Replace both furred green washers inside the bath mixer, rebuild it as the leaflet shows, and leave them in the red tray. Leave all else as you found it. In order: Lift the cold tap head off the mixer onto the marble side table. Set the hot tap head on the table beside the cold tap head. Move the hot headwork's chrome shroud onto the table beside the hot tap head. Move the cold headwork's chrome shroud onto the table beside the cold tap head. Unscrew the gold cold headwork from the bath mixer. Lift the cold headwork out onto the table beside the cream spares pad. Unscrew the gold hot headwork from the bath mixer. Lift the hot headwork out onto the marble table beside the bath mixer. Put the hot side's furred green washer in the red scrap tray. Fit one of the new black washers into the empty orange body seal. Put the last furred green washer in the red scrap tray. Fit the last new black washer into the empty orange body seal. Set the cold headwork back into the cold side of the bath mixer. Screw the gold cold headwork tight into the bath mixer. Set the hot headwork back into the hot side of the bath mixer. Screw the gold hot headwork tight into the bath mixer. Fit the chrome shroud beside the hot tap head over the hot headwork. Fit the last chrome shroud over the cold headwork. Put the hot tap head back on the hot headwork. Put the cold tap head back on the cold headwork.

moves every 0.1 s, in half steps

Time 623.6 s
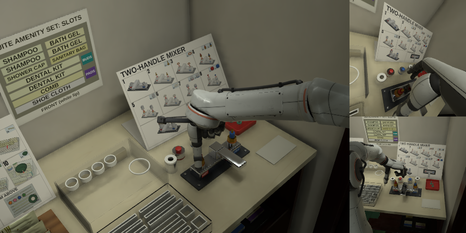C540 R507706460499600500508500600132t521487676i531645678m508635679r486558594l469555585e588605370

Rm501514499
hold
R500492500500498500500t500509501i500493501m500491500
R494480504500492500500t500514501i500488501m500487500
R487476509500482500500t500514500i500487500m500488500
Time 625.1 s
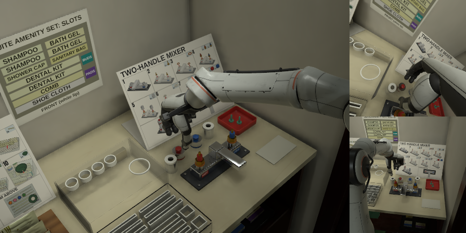C540 R490703469501600499447501585058t522528676i533607678m509606677r486558593l470555584e583607377

R477542514500472504500t500503500i500496500m500497500
R483562511500478504500t499496501i501501500m500502501
R492562505500488502500
R500546500
R502522498t500499500
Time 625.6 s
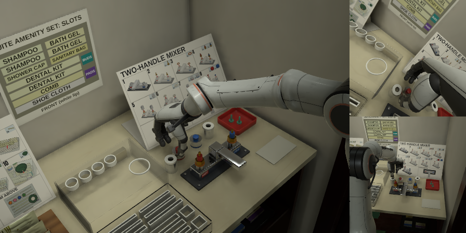C540 R485716471501600499433501574055t521529677i534605678m509605678r486557594l470555584e578610384

hold
hold
R495514488
R486532479
R489544481
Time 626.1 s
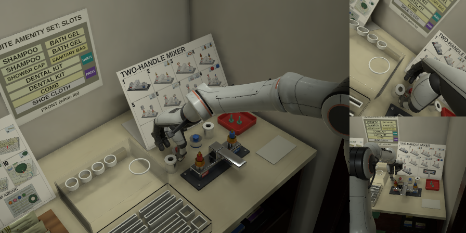C540 R483721469501600499433501575056t521528677i534605678m509605678r486557594l470555584e575611384

R493544490
R500542496
R502536498
R502520498
hold
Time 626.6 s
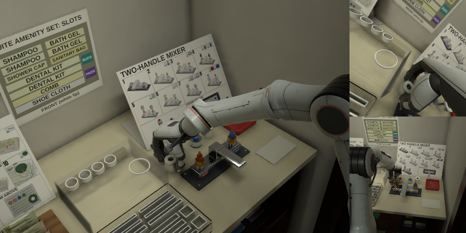C540 R483730468501600499433501575056t521528677i534605678m509605678r486557594l470555584e573613387

R502498500
hold
Rt500503500i500498500m500498500
Rt500505500i500496500m500495500
Ri500496500
Rt500504500i500496500m500495500
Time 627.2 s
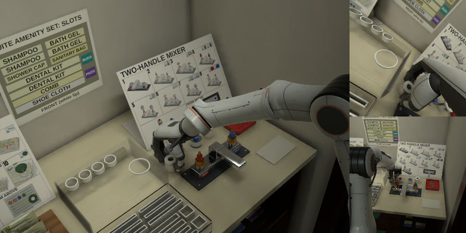C540 R483730468501600500433501575047t522533677i534601678m509600678r486557594l470555584e573613387

Rt500504500i500496500m500495500
Ri500496500m500495500
Rt500504500i500496500m500495500
Rt500499500i500496500m500499500
Ri500496500m500501500
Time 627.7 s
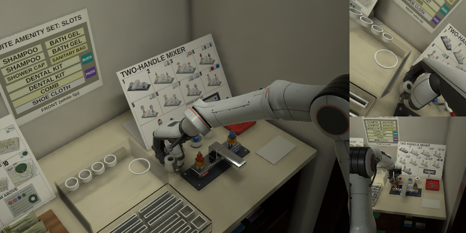C540 R483730468501600500433501575039t522536677i534595678m509595678r486557594l470555584e573613387

Ri500496500
Rt500502500i499500500m500499500
Rt500508499i499499500m500496499r500501499l500500499
Rt500510498i499498499m500495499r500500496l501500496
Ri500496499r500500496
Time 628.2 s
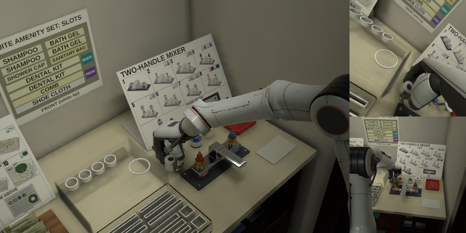C540 R483730468501600500433501575037t521536677i533594678m509595678r486557592l470555583e573613387

Rt501510498i500495499m500495498r500500496l501501496
Rt501511498i499494499m500494498r500500496l501501496
Rr500500496
Rt501513497i499494498m500493498r500501496l500501497
Rr499501496l500501497
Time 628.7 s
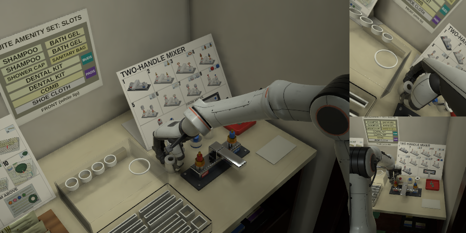C540 R483730468501600500433501575036t521537676i533593678m509594678r487557585l470557577e573613387

R504494498t501514497r499501496l500501497
R502474498i499494499l500501497
R502450500t501514497i499493499m500493498r500502498l500501498
R500422502t501515496m500492497
R502406500t501516496i499492498r500502499l500501499
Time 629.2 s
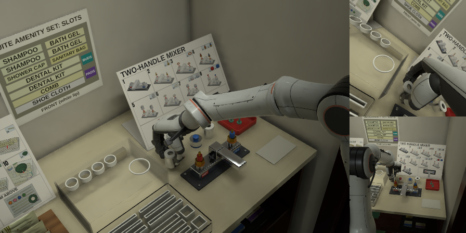C540 R483721468500600500433500575035t521537676i534593678m509594678r486559581l469559573e576611384

R510400497t501517496m500491497r499502499
R521406492500500500500r499502499
R549426482
R572450474
R588476469
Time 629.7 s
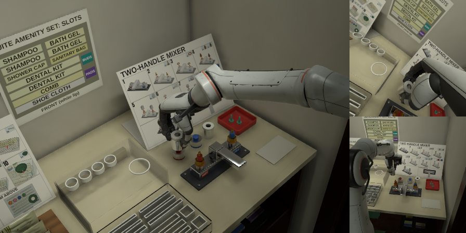C540 R495699464500600501434499575035t521537676i534593678m509594678r485561580l469560572e592604370

R588496469
R564522477
R541540485
R519548493
R508544497
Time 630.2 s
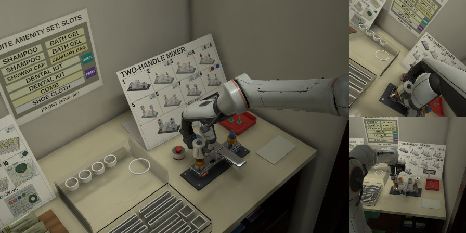C540 R507706460500600500433500575035t521537676i534593678m509594678r485561580l469560572e596604366

R502526500
hold
R502498500
hold
R502500500
R502502500
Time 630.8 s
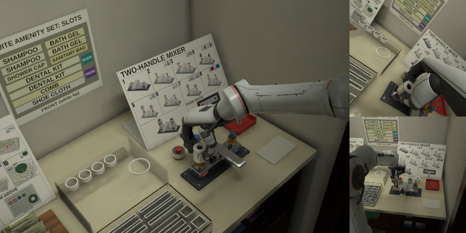C540 R507710460500600500433500575035t521537676i534593678m509594678r485561580l469560572e595604368

R502506500
R500510500
R500510500
R502508498
R502508498
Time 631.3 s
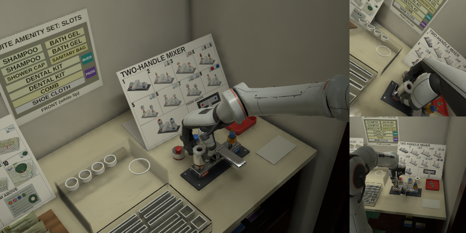C540 R507712460501600500433500575035t521537676i534593678m509594678r485561580l469560572e594604368

R502508500
R502508500
R502508500
R502508500
R502508500
